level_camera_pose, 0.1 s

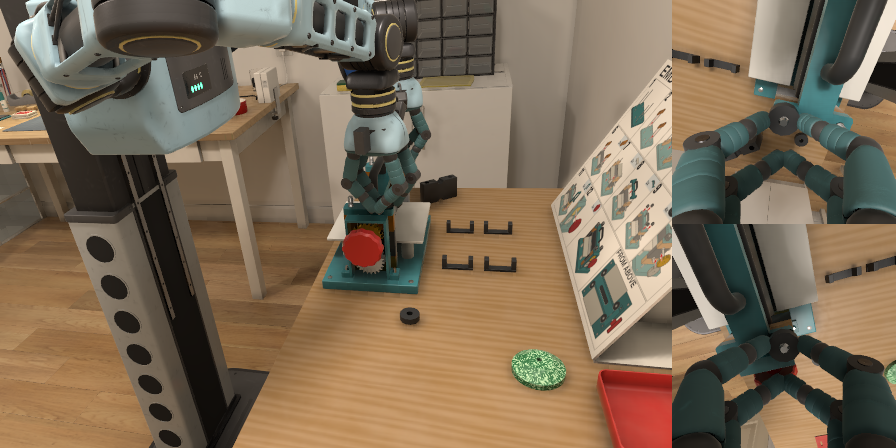R 33 316 664, 0 100 0, 88 0 -48, 19, tips 19 -18 130, 19 18 131, -19 5 126, -19 -5 126. L 83 316 862, 0 100 -1, -100 0 4, 19, tips 17 17 130, 19 -18 131, -19 -5 126, -19 5 126. Base. Camera 1257, -5 46 89, 99 10 0
R508579416500600500588500452019t500500500i500500500m500500500r500500500 L521579466500600499400500504019t500500500i500500500m500500500r500500500 B500500500

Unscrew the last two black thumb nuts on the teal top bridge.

R511579415500600500599500513004t500522490i500466480m500481489r500518489 L518579465500600499417500445004t501480491i499533482m500517489r500483489
